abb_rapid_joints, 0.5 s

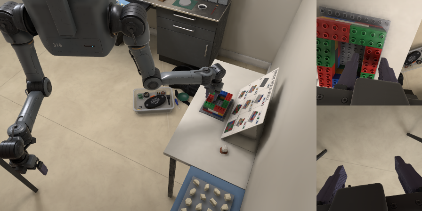R joints 7 0 -6 94 2 -101 4, 469 -206 157, 0 0 -100, 0 -100 0, 94. L joints -1 5 102 85 18 -90 -146, -71 652 88, 0 0 -100, -45 -89 0, 40. Torso joints 697. Base. Camera 877 394 1193, -62 -4 -79, -5 100 -1
T_ROB_R: MoveAbsJ [6.7,-0.3,-5.9,94.4,1.8,-101.1,4.2], vmax, fine, tool0;
T_ROB_R: g_MoveTo 94.0;
T_ROB_L: MoveAbsJ [-1.3,5.1,101.8,85.1,17.9,-90.2,-146.4], vmax, fine, tool0;
T_ROB_L: g_MoveTo 40.3;
Set_torso [697.5];
Set_base [0.0,0.0,0.0];

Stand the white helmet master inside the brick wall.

T_ROB_L: MoveAbsJ [-0.4,4.5,85.1,87.4,24.7,-92.2,-130.1], vmax, fine, tool0;
T_ROB_L: g_MoveTo 45.3;
Set_base [0.1,-0.2,0.0];
